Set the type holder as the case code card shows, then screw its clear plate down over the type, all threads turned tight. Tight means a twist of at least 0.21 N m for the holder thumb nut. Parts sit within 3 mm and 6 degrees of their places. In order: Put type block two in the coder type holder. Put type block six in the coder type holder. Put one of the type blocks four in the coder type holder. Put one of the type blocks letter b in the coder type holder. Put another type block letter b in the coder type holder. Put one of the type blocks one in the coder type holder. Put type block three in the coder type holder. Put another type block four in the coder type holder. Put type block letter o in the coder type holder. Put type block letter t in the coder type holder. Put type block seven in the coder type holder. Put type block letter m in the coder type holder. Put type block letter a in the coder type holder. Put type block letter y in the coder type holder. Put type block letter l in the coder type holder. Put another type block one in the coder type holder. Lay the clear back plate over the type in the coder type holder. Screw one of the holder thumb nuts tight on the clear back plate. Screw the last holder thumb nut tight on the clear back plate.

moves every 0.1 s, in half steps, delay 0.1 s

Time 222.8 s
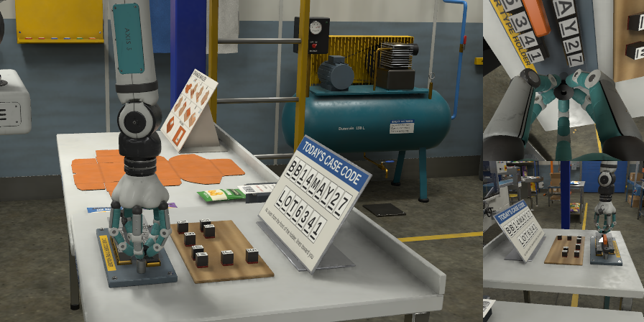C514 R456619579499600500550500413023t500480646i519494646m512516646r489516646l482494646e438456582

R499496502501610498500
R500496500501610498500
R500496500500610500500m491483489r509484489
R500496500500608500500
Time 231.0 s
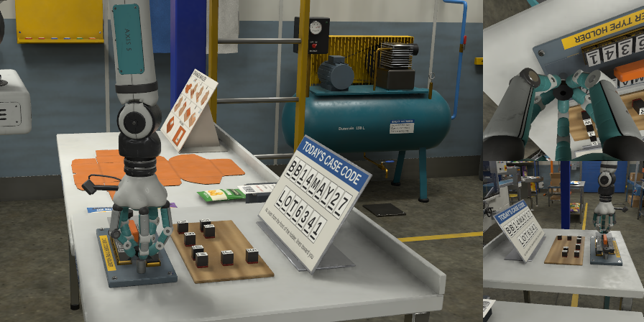C514 R456620579500600500590500545023t500480645i518495646m512515645r489516645l480494646e438457582

R496496499500606500500
R496496499500608500500
R496496499500610500500m488486489r509488492l519502489
R496496499500610500500
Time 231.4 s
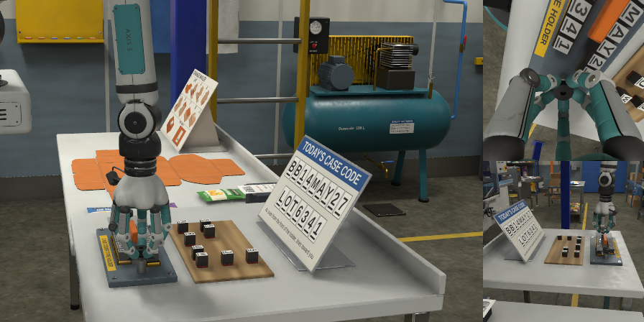C514 R456620579500600500595500468023t500480645i518494646m512515645r489516645l480494646e438457582

R496496499502612501500
R496496499502612501500
R496496499500610500500
R496496501500610500500
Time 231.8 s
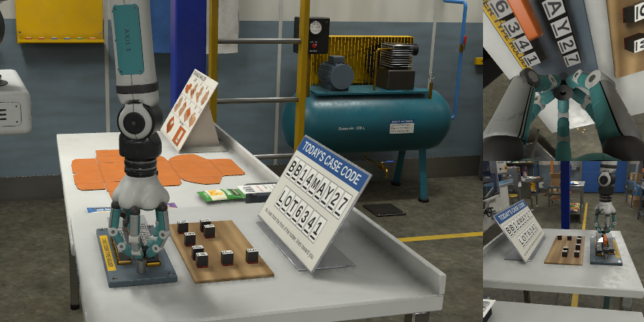C514 R456620579500600500541500409023t500480645i519495646m511515645r489515645l480494645e438457581

R496496501500610500500
R496496501500610500500
R497496501500608500500
R497496501500606500500
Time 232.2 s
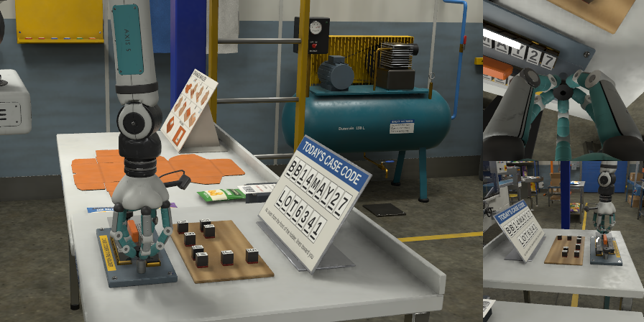C514 R456620579500600500461500408023t500480645i519495646m511515645r489515645l481494645e438457581

R497496501500606500500
R497496501500606500500
R498496499500606500500m487486490r509490493
R498496499500582500500
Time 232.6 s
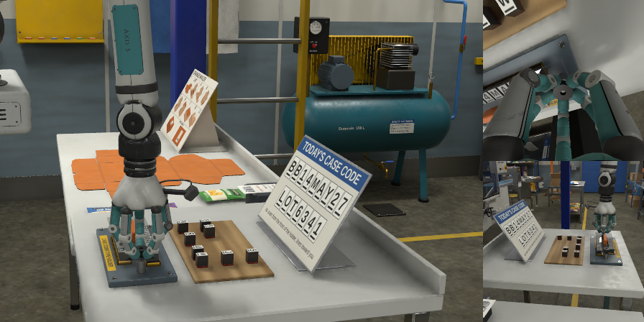C514 R456620579500600500407500462023t500480645i519495646m511515645r489515645l481494645e438457581

R498496499500540500500
Rt500510495i484503491m489488491r508492494l517502491
Rt500507496i487502493m491491493r506495496l514501493
hold
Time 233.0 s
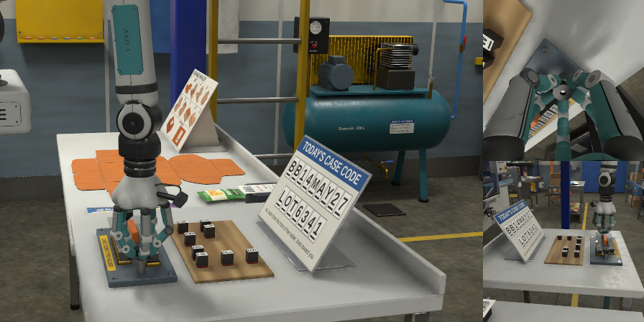C514 R456620579500600500400500498023t500480645i518494646m511515646r488515645l480493646e438457581

hold
Rt500508496
R499494502
hold
Rt500509496i486503492m491489492r506494496l515502492
Rt500510495i484503491m490488491r507492495l517502491
Rt500511494i482504490m488486490r509490494l519503490
Rt500509495i485503492m491489492r507492495l515503492
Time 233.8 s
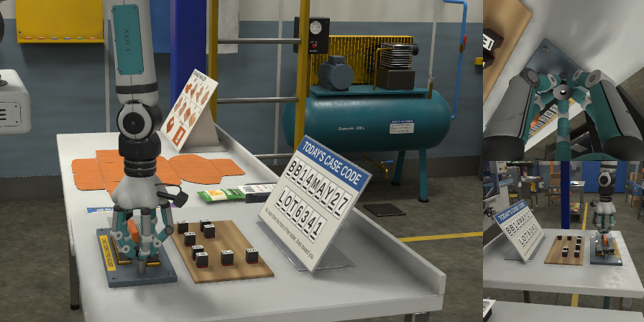C514 R456620579499600500400499498023t500480645i519494646m511515646r489515645l481493646e438457582

Rt500503499i495501498m497496498r502498499l505501498
R498494499501496498500t500499500i501500500m500501500r500501500l499500500
Rr499501500
R498496499500492500500t500499500m500501500l499499500
R498498499500472500500i500499499m500500499r500501499
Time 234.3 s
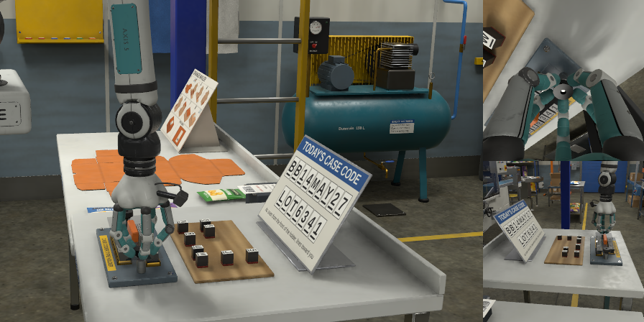C514 R456619579500600500400500496027t500478646i521494646m513517646r487517646l479493646e438456581

R498498499500450500500t500497499i502499499m501502499r499502499l498499499
R498498499500424500500t500498500
R498498499500404500500i502499500r499502500l499500500
R498498499500396500500m502502501l499500501
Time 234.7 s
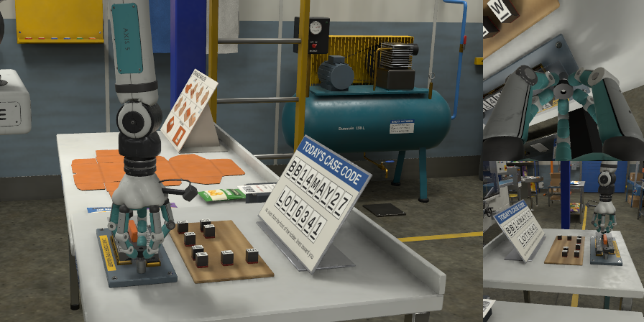C514 R456619579500600500411500454030t500476646i522493645m513518645r486518645l477492645e438456581

R498498499500394500500t500499500i502499501m502502501r499502501l499500501
R498498499500394500500t500498501m502502501l498500501
R498500499500396500500
R498500499500394500500r499501501
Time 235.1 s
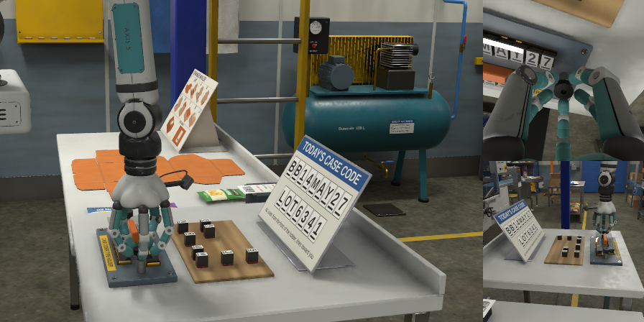C514 R456619579499600500470500405034t500475646i524493646m515520646r485520646l476492646e438456582

R498498499500392500500t500499500r499501501
R498498499500390500500
R498498499500388500500m500501500
R498498499502388501500i501499500
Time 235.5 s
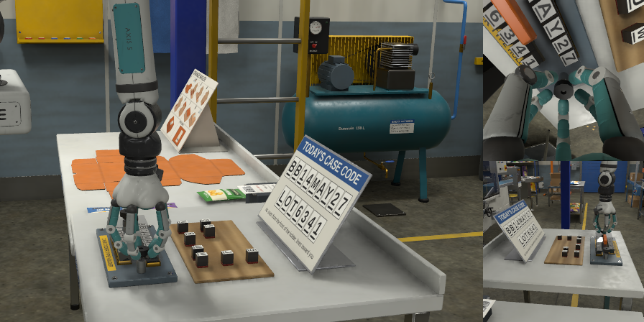C514 R456619579500600499549500413036t500474647i524492646m515521646r485521646l475492647e438456582

R498498499502390501500
R498498499500386500500
R498498499500390500500
R498500499500394500500
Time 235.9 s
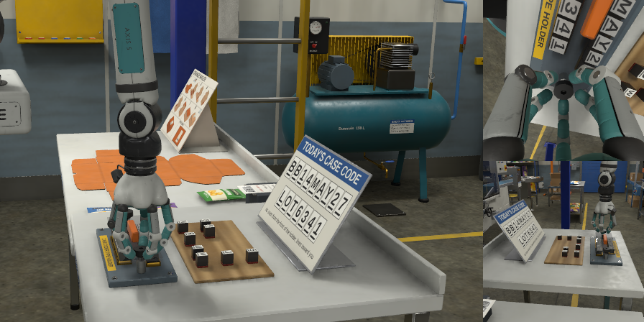C514 R456619579500600500597500476037t500473647i525492646m515522646r485521646l475492647e438456582

R498500499500394500500
R498498499500394500500
R498498499500394500500
R498498499500394500500
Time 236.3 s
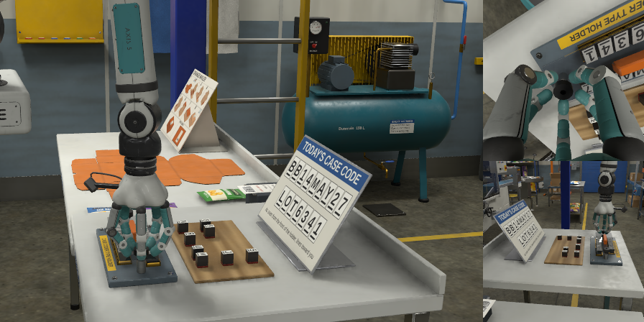C514 R456619579500600500585500552037t500473647i525492646m515522646r485521646l475492647e438456582

R498498499500396500500
R498498499500398500500
R498498499500398500500
R499498497500398500500
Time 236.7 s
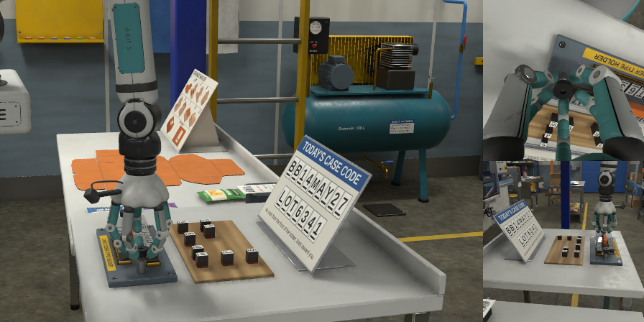C514 R456619579500600500525500597037t500473647i525492646m515522646r485521646l475492647e438456582

R499498497500398500500
R498500499500398500500
R498500499500400500500
R498498499500400500500
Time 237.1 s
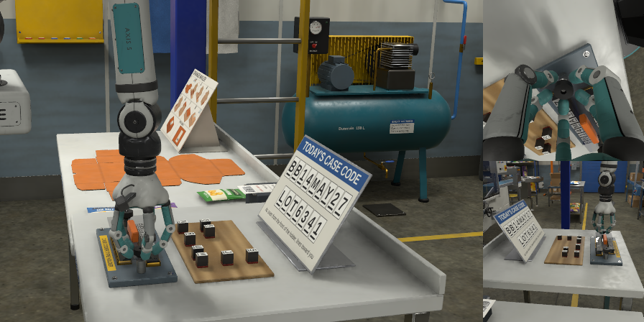C514 R456619579500600500451500587037t500473647i525492646m515522646r485521646l475492647e438456582

R498498499501398498500
R496498499500414500500
R496498499500454500500
hold
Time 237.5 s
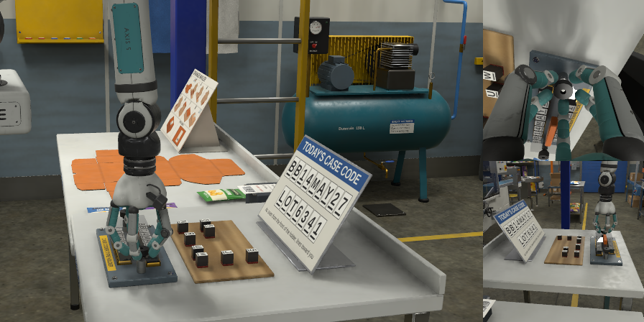C514 R456619579500600500408500540037t500473647i525492646m515522646r485521646l475492647e438456582

hold
R498500499500500500500
hold
hold
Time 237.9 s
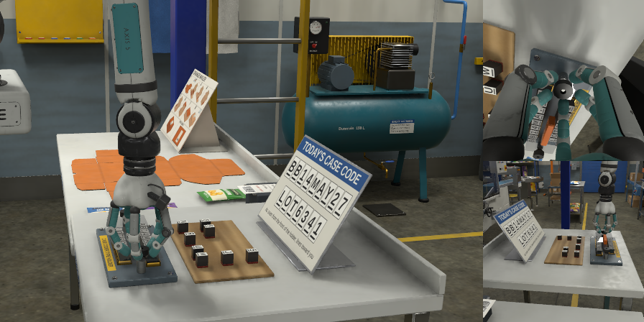C514 R456619579500600500407500538037t500473647i525492646m515522646r485521646l475492647e438456582

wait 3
R498500499
hold
hold
R499498497500502500500t500501500r500499500l501500500
R499498497500504500500t500505500i496501500m498497500r503497500l504501500
R498498499500504500500m498496500r503496500l505501500
R498500499500508500500t500505500i496502500m498496500r503496500l505501500
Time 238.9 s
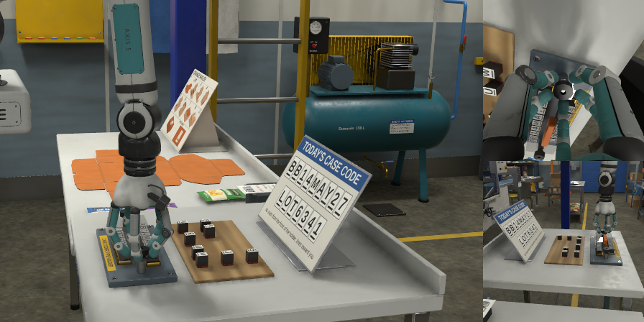C514 R456619579500600500408500539035t500475647i525492646m515521646r485520647l476492647e438456582

R498500499501526498500t500504500i496502500m497496500r502496500l504501500
R498498499501548498500t500503498i497501498m498497498r502497498l504501498
R496498499500574500500t500507496i491503495m494493495r506491494l510503494
R496498499500592500500t500510495i487504493m492490493r509488492l514504492
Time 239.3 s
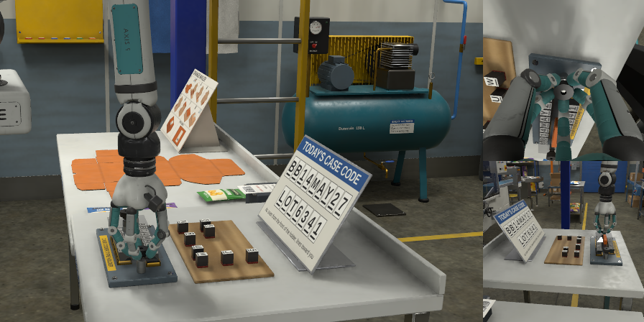C514 R456619579501600500417501556026t500479647i521493647m513517646r488518647l480494647e438456582

R498498499500598500500t500510495i487505493r509487492l514504492
R496496499500598500500t500511494i486506492m491489493r510486491l516504491
R496496499500600500500t500512493i484507490m490487491r511484489l518505489
R498498499500600500500
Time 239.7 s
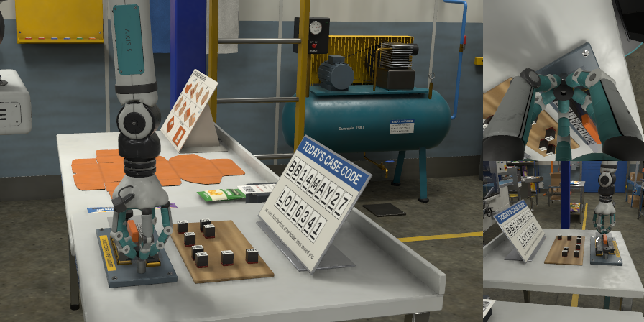C514 R456620579500600500473501596024t500480646i519493645m512516645r488517646l481495646e438457582

R498496499502600501500i485507491
R498496499500602500500l518504490
R498496499500604500500
R497496501500610500500
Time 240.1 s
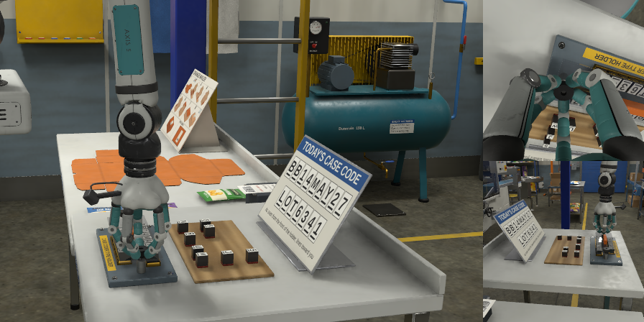C514 R456620579500600500544500590023t500481645i519493645m512516645r488516646l482495645e438457582

R498496499500608500500
R498496499500604500500
R498496499500604500500
R498496499500606500500
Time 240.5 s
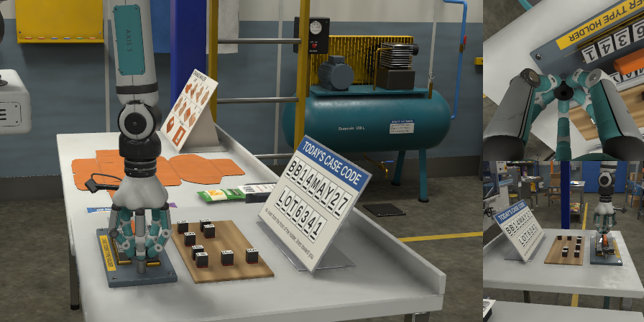C514 R456620579500600500595500531023t500481645i519493645m512516645r488516646l482495645e438457582

R498496499500608500500i485508491r511483489l518503490
R498496499500610500500
R498496499500610500500
R498496499501610498500
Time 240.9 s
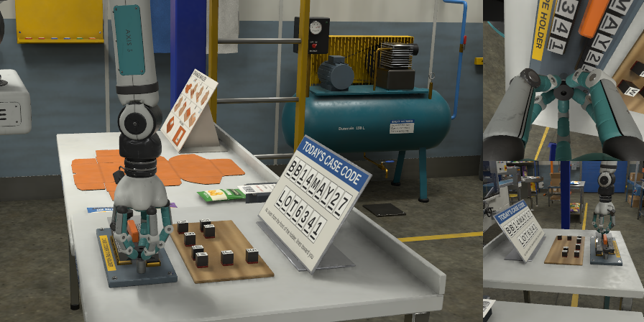C514 R456620579499600500589501453023t500481645i519493645m512516645r488516646l482494645e438457582

R498496499501610498500
R498496499500608500500
R498496499500608500500
R498496499500610500500
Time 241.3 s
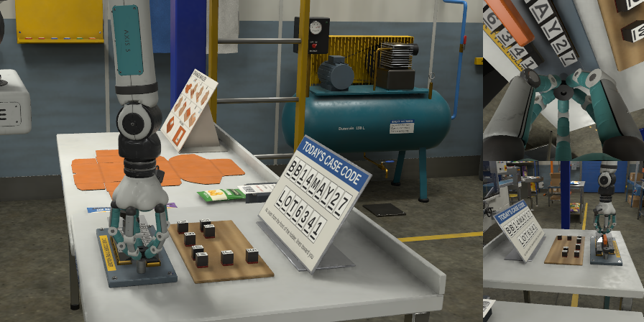C514 R456620579500600500527500404023t500481645i519493645m512516645r488516646l482494645e438457581

R498496499500610500500
R498496499500610500500
R498496499500608500500
R498496499500606500500
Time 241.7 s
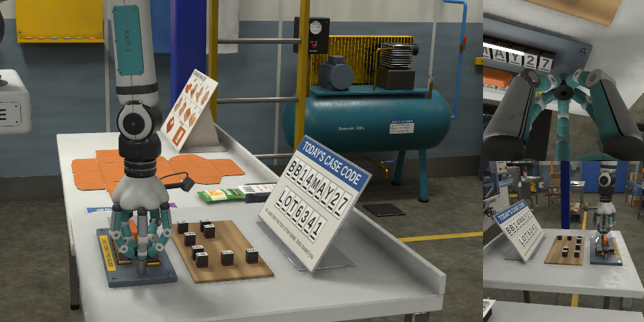C514 R456620579500600500449500414023t500481645i519493645m512516645r488516646l482494645e438457581

R498496499500604500500
R496496499500604500500
R496496499500578500500
R498496499500536500500
